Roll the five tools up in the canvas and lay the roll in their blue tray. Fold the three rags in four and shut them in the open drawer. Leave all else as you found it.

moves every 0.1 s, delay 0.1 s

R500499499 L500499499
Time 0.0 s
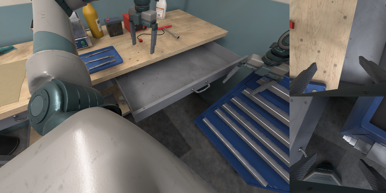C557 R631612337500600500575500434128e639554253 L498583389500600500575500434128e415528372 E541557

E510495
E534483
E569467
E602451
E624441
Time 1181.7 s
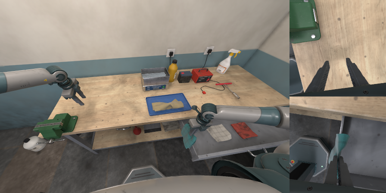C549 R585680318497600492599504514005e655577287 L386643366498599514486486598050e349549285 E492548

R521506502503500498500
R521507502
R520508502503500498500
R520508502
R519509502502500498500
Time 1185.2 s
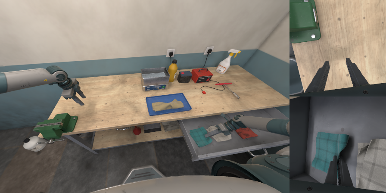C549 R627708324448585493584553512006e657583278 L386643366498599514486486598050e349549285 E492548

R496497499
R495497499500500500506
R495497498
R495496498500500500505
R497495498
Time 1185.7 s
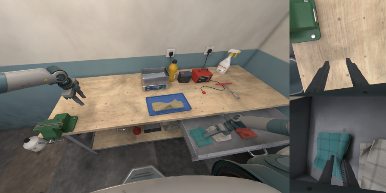C549 R625708324448585492584553512027e657582278 L386643366498599514486486598050e349549285 E492548

R499494499
R501492500
R504488500
R507484500
R510480500500500500503
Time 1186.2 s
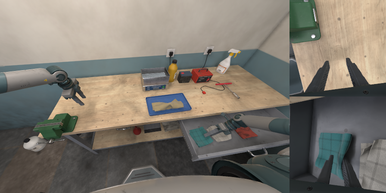C549 R626705324448585492584553512027e658580277 L386643366498599514486486598050e349549285 E492548

R512478501
R514476501
R514475500
R515472499501500498500
R516469497501500494500
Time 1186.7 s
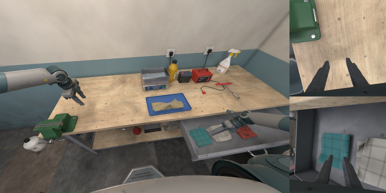C549 R631696324448585493584553511030e660574274 L386643366498599514486486598050e349549285 E492548

R518465495502500490500
R519462492502500487500
R519461490502500485500
R519462489502500484500
R518464489503500484500
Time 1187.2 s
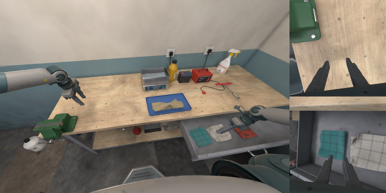C549 R639681322462592495592538513030e663561265 L386643366498599514486486598050e349549285 E492548

R516469491502500486500
R513475493502500489500
R507484495501500493500
hold
hold
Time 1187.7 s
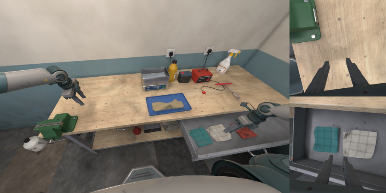C549 R645671319478598497597522513030e665550256 L386643366498599514486486598050e349549286 E492548

R500499499
hold
hold
hold
Re501506498
hold
